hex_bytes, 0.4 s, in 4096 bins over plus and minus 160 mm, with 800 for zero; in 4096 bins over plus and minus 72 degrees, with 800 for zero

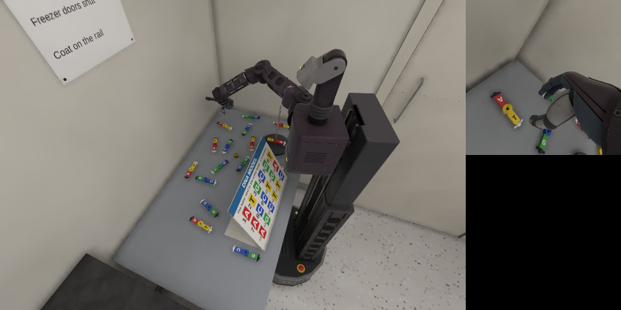R -81 841 1096, -1 100 0, 37 0 93, 40, tips 12 13 104, 20 65 105, 5 65 105, -9 34 56, -18 33 50. Base. Camera 1752, -3 76 65, 100 5 0

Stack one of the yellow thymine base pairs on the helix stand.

7ED81DA518027FE94B817800800800800800800800800800800800800800800800800800800
